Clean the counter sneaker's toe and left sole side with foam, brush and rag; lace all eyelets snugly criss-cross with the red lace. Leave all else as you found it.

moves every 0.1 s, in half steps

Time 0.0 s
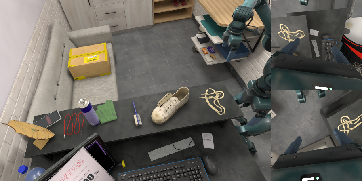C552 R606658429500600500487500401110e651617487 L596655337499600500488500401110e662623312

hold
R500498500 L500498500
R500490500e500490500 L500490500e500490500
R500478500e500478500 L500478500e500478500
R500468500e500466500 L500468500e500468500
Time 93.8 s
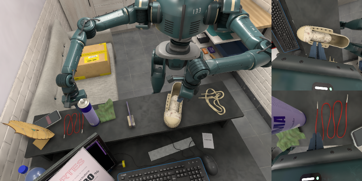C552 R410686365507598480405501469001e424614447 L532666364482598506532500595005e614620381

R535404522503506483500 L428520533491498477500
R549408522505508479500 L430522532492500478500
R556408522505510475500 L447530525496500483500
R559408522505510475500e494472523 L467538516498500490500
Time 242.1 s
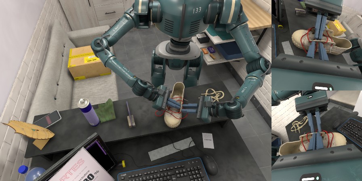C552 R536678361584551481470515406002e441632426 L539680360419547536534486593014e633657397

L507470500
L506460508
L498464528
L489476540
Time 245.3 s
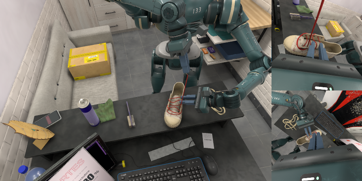C552 R536617361524589461454475415002e465565431 L537673368419546537534486593015e638656398

hold
hold
hold
hold
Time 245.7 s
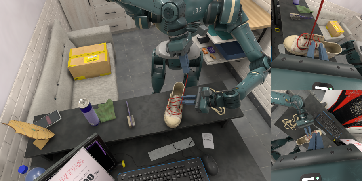C552 R536617361524589461454475415002e465565431 L537673368419546537534486593015e638656398

R490516492488492501500 L498486497499500503529
R480532485478486503500 L496466491500502507500
R474542484472482502500 L494448480500508514500
R474544484471480503500 L496442473502514523500
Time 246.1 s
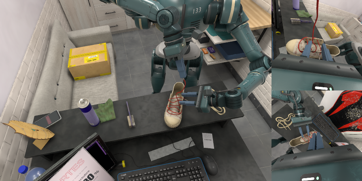C552 R533621359526585453460465415002e460567432 L537668367418543538536487593033e636655397

R476544483468480503500 L498442470503514529500
R476542483468480503500 L500444468502514530500
R477542484469480504500 L499452474501512526500
R475542485471480503500e467530501 L499462481501510519500
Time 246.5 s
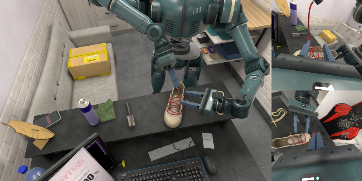C552 R527632355532571438476443422002e453571434 L536655360416524548548495587044e628654393

R475542485471478503500e454550497 L500478490502506510500
R475540485468478503500
R480538489468480503500
R488536496469480504500
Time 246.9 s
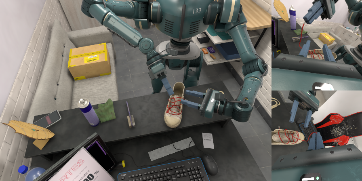C552 R522641352542557429489426434002e443584433 L536652359416519551551496586044e625654392

R492534503469480504500
R494532509468480503500e448608509
R500530517468480503500e453614516
R505528521468480503500e463608521
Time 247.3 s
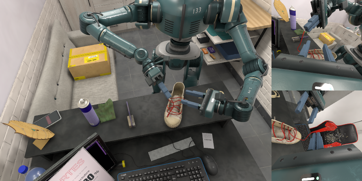C552 R521648354551541425500412452002e432605435 L536652359416519551551496586044e626654392

R510524525471480503500e471616528 Le500502500
R511520526473482504500e477628538
R512520531472484502500e489628544
R513522533472482502500e497620548
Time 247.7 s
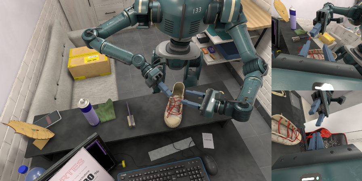C552 R524653360561527425507404472002e428631442 L536652359416519551551496586044e626653392

R513522533472482502500e505606550 L493500505499500503500
R513520533472484502500e507582546 L479496512500502507500
R511518526478488503500e506558537 L468496520501506509500
R506510515488492501500 L467496523501506509500
